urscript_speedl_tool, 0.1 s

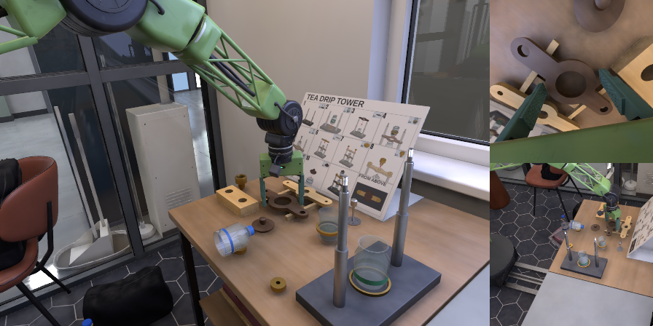R 73 422 749, 0 100 0, -100 0 4, 91. Base. Camera 445, -3 37 93, 100 8 0

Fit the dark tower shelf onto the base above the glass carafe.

speedl(in_tool([0.000, 0.000, 0.000, 0.00, 0.00, 0.00]), a=5)
rq_move(85)
set_base([0.000, 0.000, 0.00])
